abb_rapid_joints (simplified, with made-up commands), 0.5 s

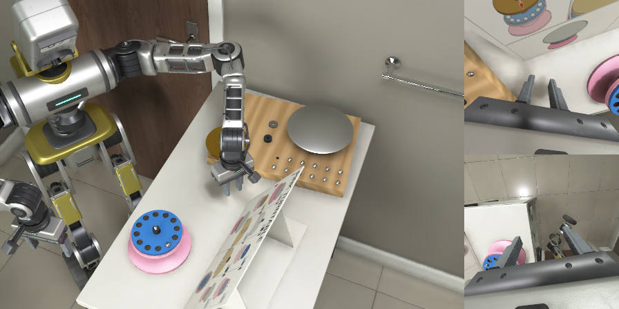R joints 127 42 -125 102 -65 78 96, 443 -210 172, 0 0 -100, -74 -68 0, 82. L joints 101 51 -105 87 97 -84 31, 497 292 99, 1 -1 -100, -6 -100 1, 28. Torso joints 406. Base. Camera 1226 -179 1307, -53 34 -77, 55 84 -1
T_ROB_R: MoveAbsJ [127.4,42.4,-124.6,101.6,-64.7,78.2,95.7], v10, fine, tool0;
T_ROB_R: g_MoveTo 82.4;
T_ROB_L: MoveAbsJ [101.2,51.1,-104.8,87.3,97.4,-83.7,31.5], v10, fine, tool0;
T_ROB_L: g_MoveTo 28.4;
Set_torso [406.4];
Set_base [0.0,0.0,0.0];

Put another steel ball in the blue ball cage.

T_ROB_R: MoveAbsJ [127.4,42.4,-124.6,101.6,-64.7,78.3,95.7], v10, fine, tool0;
T_ROB_L: MoveAbsJ [99.2,65.1,-104.0,83.0,94.7,-84.5,13.8], v300, fine, tool0;
